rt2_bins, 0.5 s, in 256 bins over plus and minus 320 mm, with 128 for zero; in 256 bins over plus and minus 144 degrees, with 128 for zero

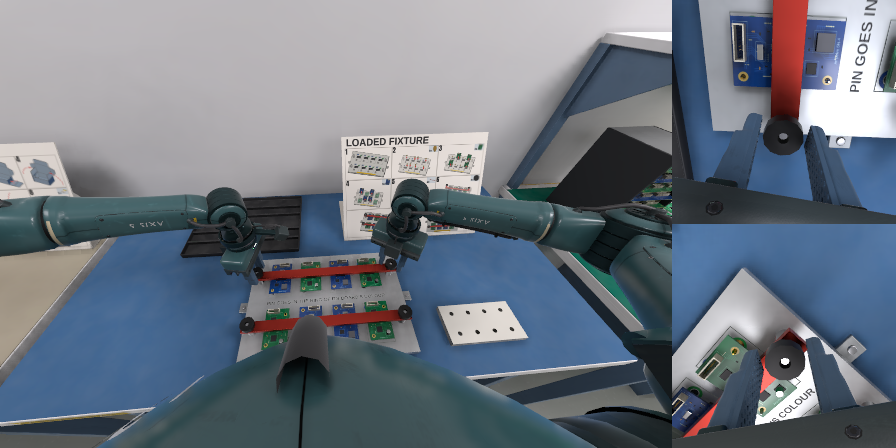R 421 -180 61, 1 0 -100, -58 -81 0, 36. L 427 156 62, 0 0 -100, -98 20 0, 36. Base. Camera 110 -8 538, 69 -7 -72, -10 -99 0

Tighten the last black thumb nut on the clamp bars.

0 128 128 128 128 128 138 255 128 128 128 128 128 140 255 128 128 128
